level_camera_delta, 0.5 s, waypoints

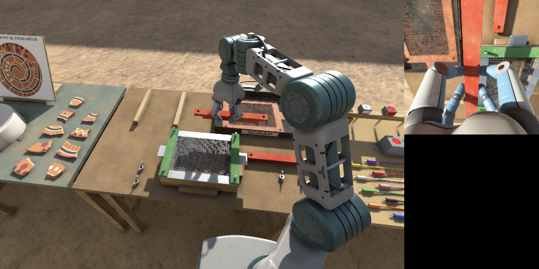R 91 536 551, 0 100 0, -78 0 -62, 42, tips 0 -30 157, 31 0 157, 0 31 157, -30 0 157. Base. Head 9 50. Camera 689, 0 77 64, 100 0 0

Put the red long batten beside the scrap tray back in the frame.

R410533474500499500486t500513495i478500490m500480491r519500492 B500500500
